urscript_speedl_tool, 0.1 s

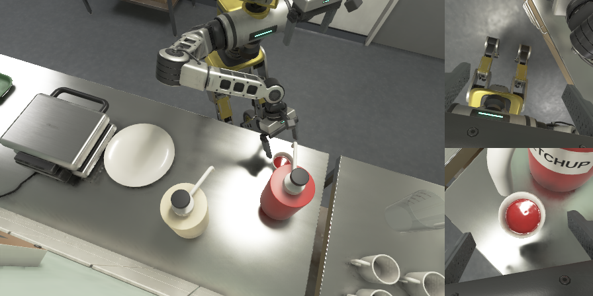R 219 769 388, 30 86 -42, -81 0 -58, 110. L 235 481 583, 0 100 0, -90 0 -44, 110. Camera 1758, 2 90 44, 100 -2 0

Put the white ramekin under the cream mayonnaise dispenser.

speedl(in_tool([-0.034, -0.001, 0.057, -0.01, -0.04, 0.00]), a=5) # right
rq_move(0) # right
speedl(in_tool([0.000, 0.000, 0.000, 0.00, 0.00, 0.00]), a=5) # left
rq_move(0) # left
